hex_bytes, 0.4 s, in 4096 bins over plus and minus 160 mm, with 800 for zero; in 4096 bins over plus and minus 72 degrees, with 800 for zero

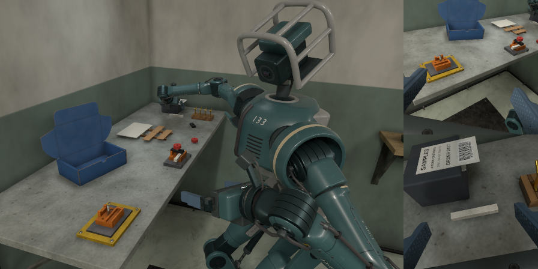R -149 506 1585, 18 61 77, 97 0 -23, 110. L 29 348 503, -59 34 73, 80 14 59, 110. Base. Camera 585, 1 39 92, 100 -4 0

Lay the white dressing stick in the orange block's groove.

7F880385580080080000C800800800800800800000800800800
